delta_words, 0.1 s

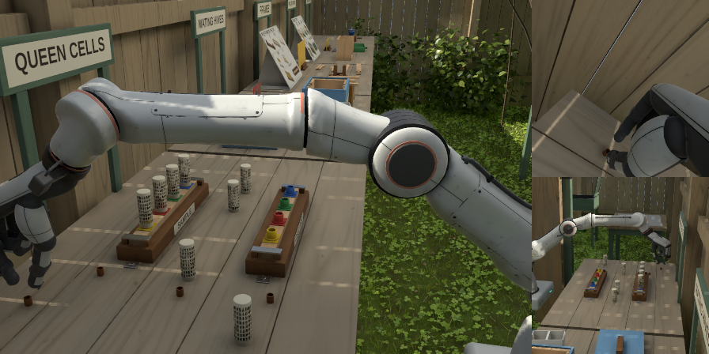R -373 416 670, -5 100 1, -98 -5 20, 5, tips 21 47 176, 22 86 178, 9 62 106, -14 57 94, -30 56 85. Camera 471, 0 36 93, 100 0 0

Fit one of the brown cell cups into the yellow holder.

R down 12 away 1 open 1t500500500i500500499m500500500r500500501l500500500
